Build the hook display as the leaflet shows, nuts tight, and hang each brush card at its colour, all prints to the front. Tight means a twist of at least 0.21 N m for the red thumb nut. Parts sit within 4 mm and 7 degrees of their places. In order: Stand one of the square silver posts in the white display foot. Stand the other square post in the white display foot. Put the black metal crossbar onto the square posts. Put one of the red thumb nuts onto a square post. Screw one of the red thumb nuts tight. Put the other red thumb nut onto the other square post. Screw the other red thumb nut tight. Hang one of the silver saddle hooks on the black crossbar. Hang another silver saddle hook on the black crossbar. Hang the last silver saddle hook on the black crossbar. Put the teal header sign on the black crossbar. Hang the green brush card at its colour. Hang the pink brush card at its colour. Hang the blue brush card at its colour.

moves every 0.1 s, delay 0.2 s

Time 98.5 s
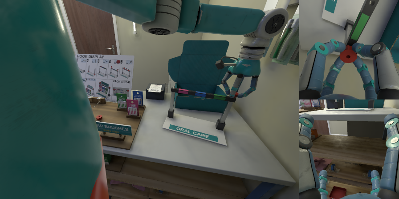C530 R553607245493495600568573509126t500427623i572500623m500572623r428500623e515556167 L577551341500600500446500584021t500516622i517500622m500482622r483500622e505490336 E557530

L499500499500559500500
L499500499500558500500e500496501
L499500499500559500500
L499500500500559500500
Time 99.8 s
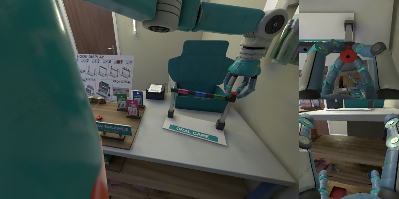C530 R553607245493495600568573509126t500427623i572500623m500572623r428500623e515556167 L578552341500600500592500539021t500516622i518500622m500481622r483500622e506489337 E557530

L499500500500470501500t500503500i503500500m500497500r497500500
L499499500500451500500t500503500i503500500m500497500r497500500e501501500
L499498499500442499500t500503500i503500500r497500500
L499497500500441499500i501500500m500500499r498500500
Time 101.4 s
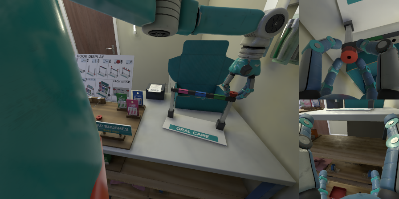C530 R553606245493495600568573509126t500427623i572500623m500572623r428500623e515556167 L577551341500600500406500466035t500525623i524500623m500476623r475500623e505491336 E557530

L499498499500441500500
L499498499500444500500
L499499500500465500500
hold
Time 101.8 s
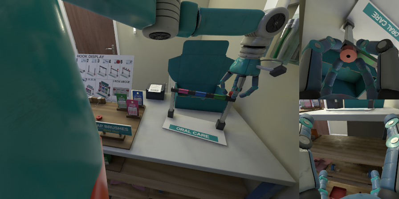C530 R553606245493495600568573509126t500427623i572500623m500572623r428500623e515556167 L577551341500600500465500407035t500525623i524500623m500476623r475500623e505494336 E557530

L499499499500498500500
hold
hold
L500498500500501500500t500497501i497500501m500503501r505500500
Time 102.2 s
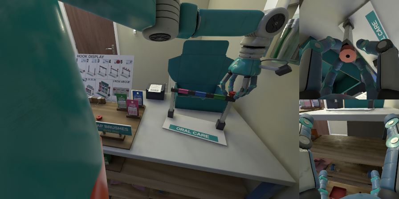C530 R553606245493495600568573509126t500427623i572500623m500572623r428500623e515556167 L577551341500600500475500403035t500525623i524500623m500476623r475500623e505494336 E557530

L500498500500502500500t500496501i496500501m500504501r506500500
L499498499500504500500t500496500i496500500m500505500
L499499500500510500500t500494500i494500500m500506500r506500500e500496501
L499499500500529500500t500496499i495500498m500505498r505500498
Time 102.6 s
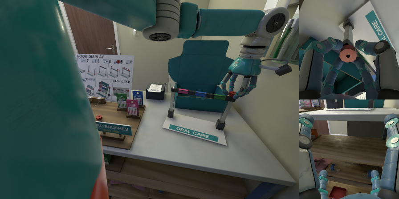C530 R553606245493495600568573509126t500427623i572500623m500572623r428500623e515556167 L577551341500600500473500404030t500522624i522500624m500478624r479500624e505494335 E557530

L500498500500549500500t500488494i483500491m500517491r517500491
L500499499500557500500t500481489i472500483m500528482r528500482
L500498499500558500500t500480488i471500481m500529481r529500481
L499497499500560500500t500485492i477500487m500523487r523500487
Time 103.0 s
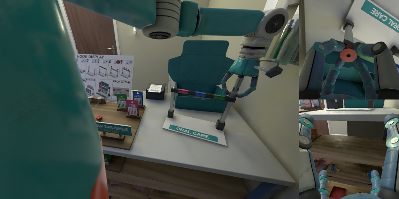C530 R553607245493495600568573509126t500427623i572500623m500572623r428500623e515556167 L577551341499600500429500430022t500517622i519500622m500482623r483500623e505493336 E557530

L499497499500560499500t500484491i476500486m500524486r524500486e500496503
L500497499500559499500m500525485
L500497500500559500500r524500485
L500497500500560500500
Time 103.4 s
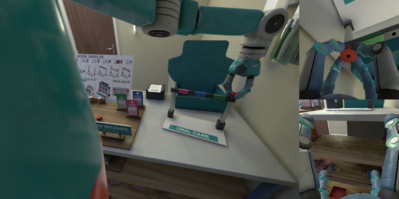C530 R553607245493495600568573509126t500427623i572500623m500572623r428500623e515556167 L577551341500600500401500511021t500517622i518500622m500482622r483500622e505491336 E557530

L499498499500560500500
L499498499500559500500e500495501
L499498499500560500500
L499498499500560500500
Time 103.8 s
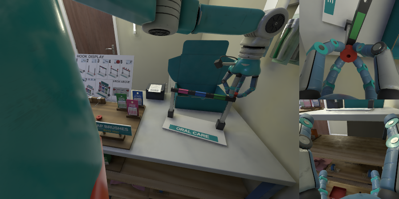C530 R553606245493495600568573509126t500427623i572500623m500572623r428500623e515556167 L577551341500600500446500584021t500517622i518500622m500483622r483500622e505491336 E557530

L499498499500560500500
L499498500500559500500i475500485
L499498500500560500500
L499498499500560500500e500495501
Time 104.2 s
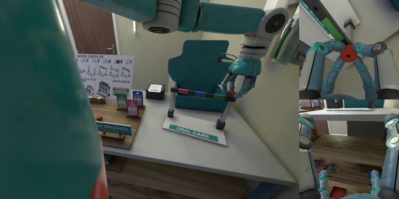C530 R553606245493495600568573509126t500427623i572500623m500572623r428500623e515556167 L577551341499600500541500591021t500517622i518500622m500482622r483500622e505489336 E557530

L499498499500555500500
L499498500500535500500
hold
hold
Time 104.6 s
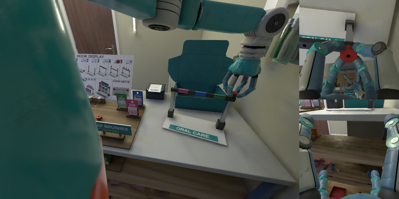C530 R553606245493495600568573509126t500427623i572500623m500572623r428500623e515556167 L577551341499600500592501539021t500517622i518500622m500482622r483500622e506488337 E557530

hold
hold
hold
L499497499
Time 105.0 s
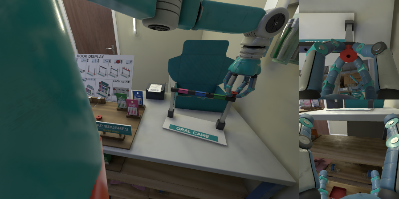C530 R553606245493495600568573509126t500427623i572500623m500572623r428500623e515556167 L577551341499600500593500538021t500517622i518500622m500482622r483500622e506488337 E557530

L498497499
hold
hold
hold
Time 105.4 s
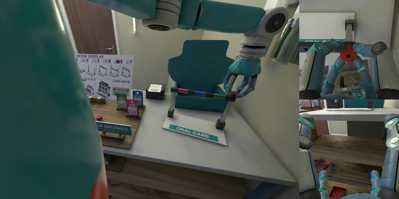C530 R553606245493495600568573509126t500427623i572500623m500572623r428500623e515556167 L577551341499600500593500538021t500517622i518500622m500482622r483500622e505488337 E557530

Lt500491496i487500494m500514494r513500494
L499497500500499500500t500501500i499500500m500501500r501500500
L499497500500496500500t500502500i501500500m500499500r499500500
L499498500500490500500t500503500i502500500m500498500r498500500
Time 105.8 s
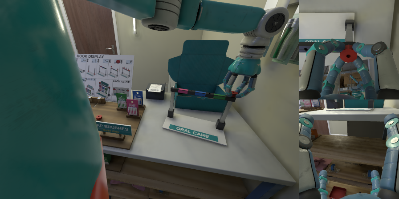C530 R553606245493495600568573509126t500427623i572500623m500572623r428500623e515556167 L577551341499600500592500539022t500518623i519500623m500482623r482500623e505488337 E557530

L499499499500471500500t500503499i503500499m500497499r497500499
L499499499500452500500i503500499m500497499r497500499
L499499500500444500500t500502500
L499499500500442500500i501500500m500498500e500500500
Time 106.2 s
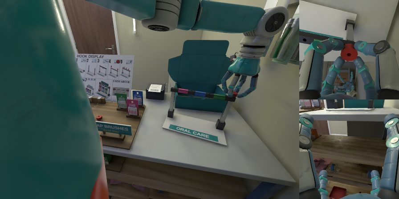C530 R553606245493495600568573509126t500427623i572500623m500572623r428500623e515556167 L577551341499600500568500573029t500521622i522500622m500479622r479500622e505489337 E557530

L500498499500441500500t500501501r498500501
L500498499500441500500t500502501i501500501m500498501r498500501
L499499499500441500500r498500501
L499499500500441500500i501500501
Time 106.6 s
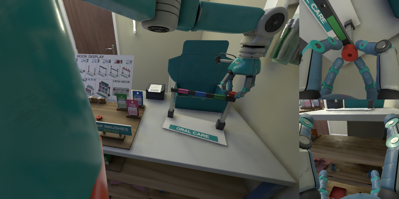C530 R553606245493495600568573509126t500427623i572500623m500572623r428500623e515556167 L577551341500600500498500600032t500523623i523500622m500477622r478500623e505489337 E557530

L499499500500441500500t500501500r499500500e500501500
L499499500500442500500m500499500r499500500
L499498500500441500500
L499499500500441500500
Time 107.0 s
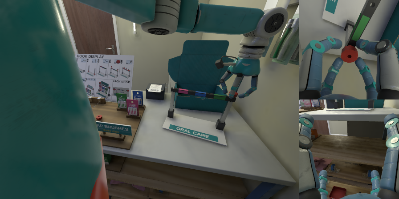C530 R554606245493495600568573509126t500427623i572500623m500572623r428500623e515556167 L577551341500600500415500553035t500524623i524500623m500476623r476500623e505490337 E557530

L499499500500441500500
L499499500500441500500e500501500
L499498499500441500500
L499498500500442500500
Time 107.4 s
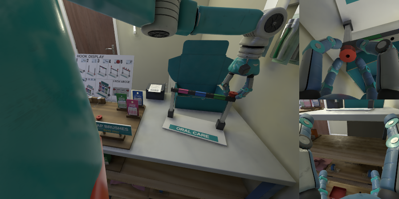C530 R553606245493495600568573509126t500427623i572500623m500572623r428500623e515556167 L577551341500600500406500467036t500525623i524500623m500475623r476500623e505492337 E557530

L499499500500442500500
L499499500500445500500
L499499500500465500500
L499499499500487500500
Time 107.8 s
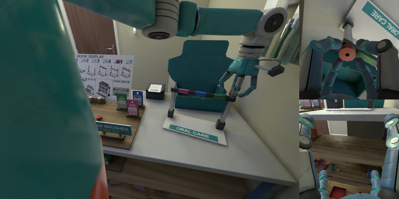C530 R553606245493495600568573509126t500427623i572500623m500572623r428500623e515556167 L577551342500600500454500411036t500525623i524500623m500475623r476500623e505493336 E557530

hold
hold
Lt500496500i496500500m500504500r504500500
L499498500500502500500t500495500i495500500m500505500r505500500
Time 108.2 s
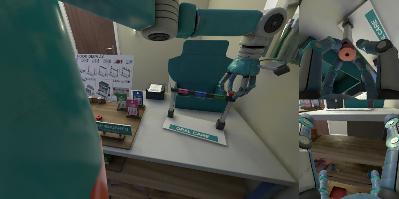C530 R553606245493495600568573509126t500427623i572500623m500572623r428500623e515556167 L576551341500600500474500403036t500525623i524500623m500475623r476500623e504494336 E557530

L499498500500505500500t500495500i495500500r505500500
L500498500500510500500t500495500i494500500m500505500r505500500
L500499500500529500500t500499500i498500499m500501500r501500500e499494501
L499499500500548500500t500493497i488500494m500511495r511500495
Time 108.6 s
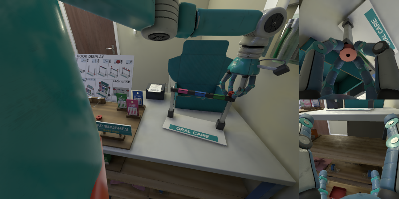C530 R553606245493495600568573509126t500427623i572500623m500572623r428500623e515556167 L576551342499600500469500405027t500520623i521500624m500479623r480500623e504494336 E557530

L499499500500557500500t500486492i478500487m500521488r521500488
L499498500500559500500t500483490i475500485m500525485r524500485
L499498500500558500500t500483490i475500485r524500485
L499497499500559499500t500483490i474500485m500525485
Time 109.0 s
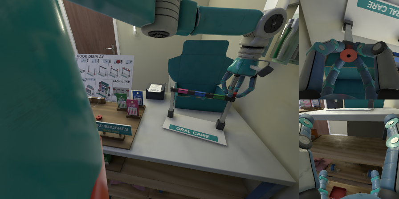C530 R553606245493495600568573509126t500427623i572500623m500572623r428500623e515556167 L576551342499600500409499458021t500517622i518500622m500482622r483500622e505492336 E557530

L499497499500559500500m500525484r524500485
L499497500500560500500e501494501
L499497500500559500500i474500484
L499497499500559500500
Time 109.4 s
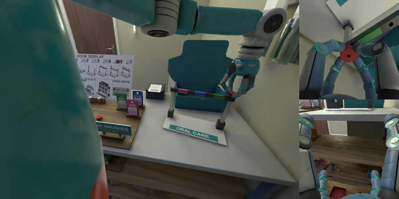C530 R553606245493495600568573509126t500427623i572500623m500572623r428500623e515556167 L576551341499600500406499533021t500517622i518500622m500482622r483500622e504491337 E557530

L499497499500559500500
L499497499500559500500t500480488i471500481m500529481r527500482
L499497499500560500500t500478486i468500478m500532478r530500479
L499497500500559500500t500481488i471500481m500529481r527500482e500496500
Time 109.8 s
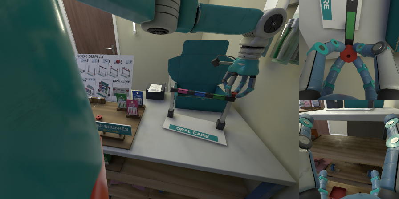C530 R553606245493495600568573509126t500427623i572500623m500572623r428500623e515556167 L577551342500600500466500594021t500517622i518500622m500482622r483500622e505490337 E557530

L499497500500559500500t500478486i469500478m500531478r530500479
L498497500500559500500t500476483i466500474m500534474r533500475
L498497500500559499500
L498497500500555499500t500476484e499495503
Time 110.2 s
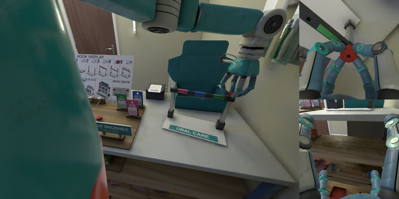C530 R553607245493495600568573509126t500427623i572500623m500572623r428500623e515556167 L577552342499600500552500585021t500517622i517500622m500482622r483500622e505489337 E557530

L498497500500535500500
L499497500501512500500
hold
L498497500500500500500t500479486i469500477m500532477r530500478
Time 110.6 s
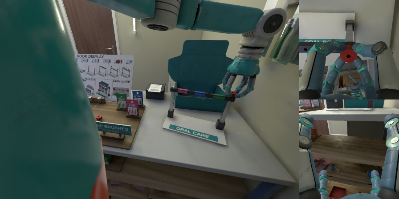C530 R553606245493495600568573509126t500427623i572500623m500572623r428500623e515556167 L577551341500600500593500538020t500516621i517500622m500482622r483500622e505488337 E557530

Lt500484491i475500485m500525485r524500486
Lt500481488i472500481m500528481r527500482
Lt500484491i476500486m500524486r523500487
L498497500500499500500t500494497i491500496m500509496r509500496
L498497500500498500500t500501500i501500500m500499500r499500500
L499498500500496500500t500502500i502500500m500498500r498500500
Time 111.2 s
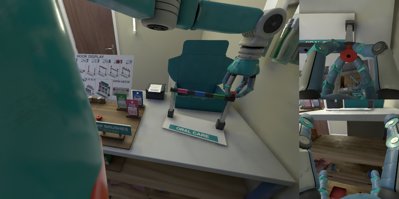C530 R553606245493495600568573509126t500427623i572500623m500572623r428500623e515556167 L577551341500600500593500538021t500517622i517500622m500482622r483500622e505488337 E557530

L499498500500490500500t500503500i503500500m500497500r497500500
L499498499500471500500
L499499499500452500500
L499499499500443500500
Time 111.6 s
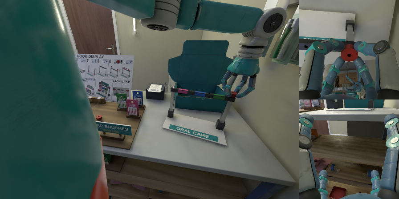C530 R553606245493495600568573509126t500427623i572500623m500572623r428500623e515556167 L577551342500600500587500550027t500520622i520500623m500480622r480500622e505488337 E557530

L499499500500441501500
L499499500500441500500
L499499500500441500500e500500500
L499499499500441500500i501500500r500500499
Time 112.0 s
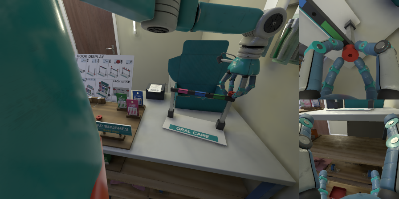C530 R553606245493495600568573509126t500427623i572500623m500572623r428500623e515556167 L577551342499600500520500598029t500521622i521500623m500479622r479500622e505489337 E557530

L500498500500441500500
L500499499500441500500
L499499499500441500500i501500500m500499500r499500501
L499499500500441500500t500501500i501500500r498500501e500501500
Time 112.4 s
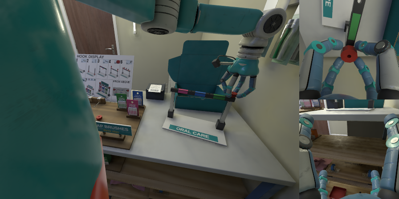C530 R553607245493495600568573509126t500427623i572500623m500572623r428500623e515556167 L577551342500600500436499577029t500521622i522500623m500478622r479500622e505490337 E557530

L499498500500442500500t500502500i502500500m500498500
L499498500500441500500i501500500
L499499499500441500500i501500500r499500500
L500499499500442500500t500501501i501500500r499500501
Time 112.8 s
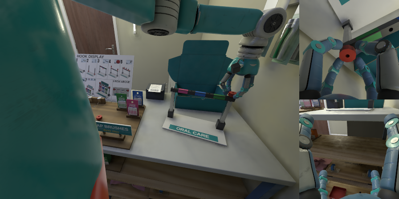C530 R554606245493495600568573509126t500427623i572500623m500572623r428500623e515556167 L576551342499600501400499499032t500522622i523500623m500477622r477500622e505491337 E557530

L500499500500441500500t500501501m500499501r498500501e500501499
L499499500500440500500t500501501
L499498500500445500500
L499499500500466500500t500501500
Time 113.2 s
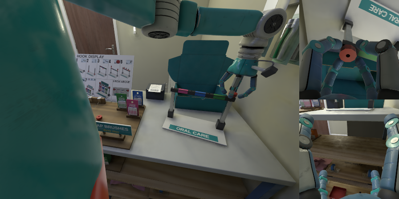C530 R553606245493495600568573509126t500427623i572500623m500572623r428500623e515556167 L576551342499600500446500416035t500524623i524500623m500476623r476500623e505492336 E557530

L499499500500487500500
hold
hold
Lt500496500i496500500m500505500r505500500
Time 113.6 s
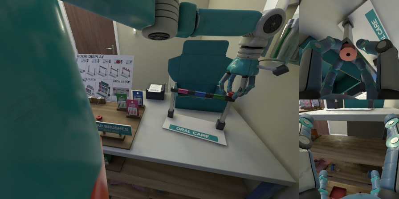C530 R553606245493495600568573509126t500427623i572500623m500572623r428500623e515556167 L576551342499600500475500403036t500525623i524500623m500475623r475500623e505493336 E557530

L500498499500502500500t500495500m500506500
L500498499500505500500t500495500i496500500m500506500r506500500
L499498500500510499500t500495500i495500500m500505500r506500500
L499499500500529499500t500496500i495500500
L499499500500548500500t500496498i493500497m500507497r507500497
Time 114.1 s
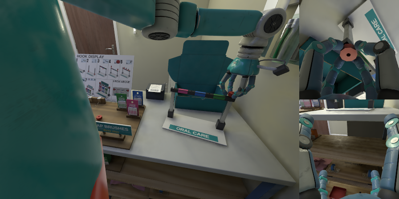C530 R553606245493495600568573509126t500427623i572500623m500572623r428500623e515556167 L577551342499600500469500405026t500520623i521500623m500481624r480500624e504493336 E557530

L499499500501557500500t500489494i483500491m500518491r517500491
L499499500500559500500t500484491i477500486m500524485r522500486e501495501
L499498500500560500500t500486492i479500488m500521487r520500488
L499498499500559500500t500483490i475500485m500525484r524500485
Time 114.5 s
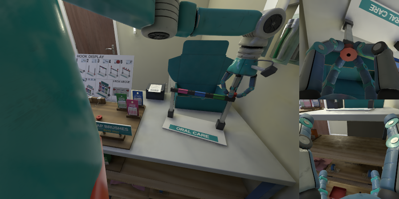C530 R553606245493495600568573509126t500427623i572500623m500572623r428500623e515556167 L576551342500600500422500438022t500518623i520500623m500483623r483500623e504493337 E557530

L498498499500558500500t500480488i470500481m500529481r528500481
L498498500500559500500t500476484i466500475m500533475r532500475
L498497500500560500500i465500474m500534474r533500474e500496501
L498497500501560500500t500476484
